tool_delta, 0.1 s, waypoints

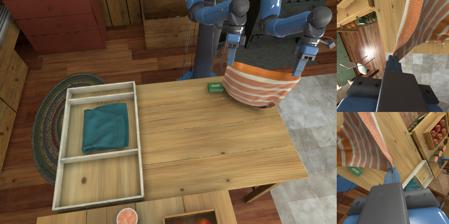R 271 721 711, -3 87 -49, -34 -47 -81, 3. L 542 721 643, -11 88 -46, 18 47 86, 3. Base. Camera 1107, 0 85 53, 100 0 0

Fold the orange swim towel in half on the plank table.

R499505492496500497497 L497493491504499499501 B500500500
